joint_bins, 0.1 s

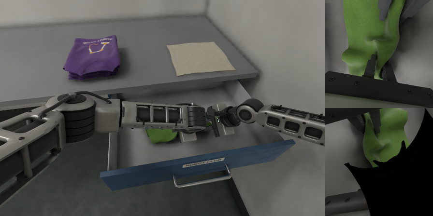R joints 52 49 -82 91 76 -36 -69, 482 -161 677, 31 47 -83, 89 18 43, 19. L joints 64 -4 -101 71 41 -77 8, 465 -68 677, 42 9 -90, -89 -17 -43, 17. Torso joints 332. Base. Head 0 49. Camera 118 0 1202, 66 0 -75, 0 -100 0

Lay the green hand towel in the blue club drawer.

129 128 128 129 126 127 131 59 128 128 129 128 129 128 128 55 128 128 128 128 128 128
